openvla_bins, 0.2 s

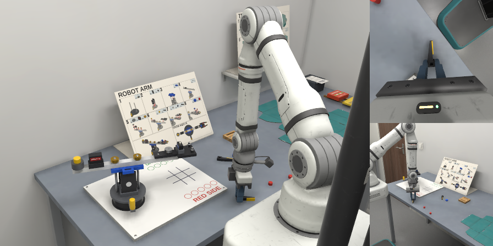R 189 256 1297, -2 89 45, 6 45 -89, 18. Base. Camera 827, 2 -89 -45

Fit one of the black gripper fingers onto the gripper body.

128 128 128 128 128 128 0 128 128 128
